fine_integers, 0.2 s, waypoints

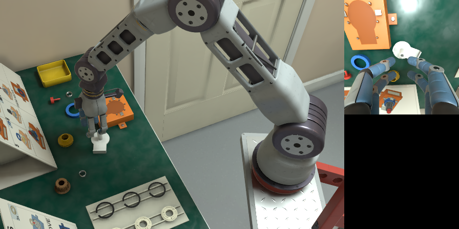R 836 -149 72, 8 4 -100, -43 90 0, 25, tips 18 -21 146, 18 21 147, -18 21 147, -18 -21 146. Camera 659 692 1165, -5 -64 -77, -100 0 6
83599,-14933,7244,-6803,29776,342,2549,1842,-2060,14644,1842,2088,14674,-1842,2089,14673,-1842,-2060,14642

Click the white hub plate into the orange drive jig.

83442,-14809,6844,-6796,29778,341,2545,1842,-2070,14643,1842,2060,14674,-1842,2041,14675,-1842,-2070,14637
